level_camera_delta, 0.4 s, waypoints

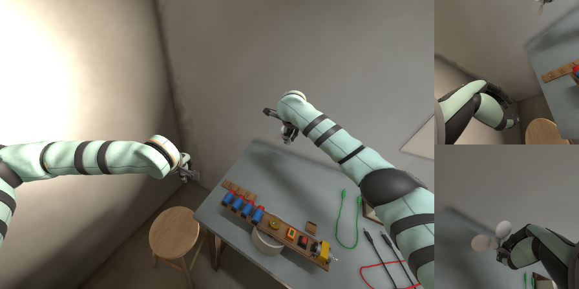R 279 390 496, -5 100 -2, 80 5 60, 0, tips 14 33 104, 18 43 104, 3 42 104. L -103 402 329, 0 100 0, -11 0 -99, 22, tips 13 -22 104, 18 -57 105, 3 -57 105. Base. Camera 1397, -1 64 77, 100 1 0

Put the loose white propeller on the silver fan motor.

R489492474513447498500t499511496i500495498m501496498 L500500500500500500501t500501500i500500500m500500500 B500500500
